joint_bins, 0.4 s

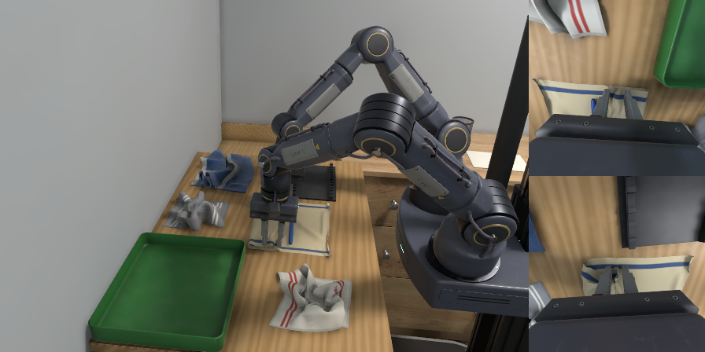R joints -19 46 -6 92 -20 49 -61, 499 -95 16, 0 0 -100, -100 1 0, 19. L joints 5 46 24 92 -45 57 -49, 507 124 24, 2 -1 -100, 100 -1 2, 26. Torso joints 485. Base. Camera 419 1105 706, 10 -88 -46, -99 -13 2

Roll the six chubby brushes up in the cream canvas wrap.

128 127 128 129 128 127 128 43 126 116 126 143 119 112 139 60 128 128 128 128
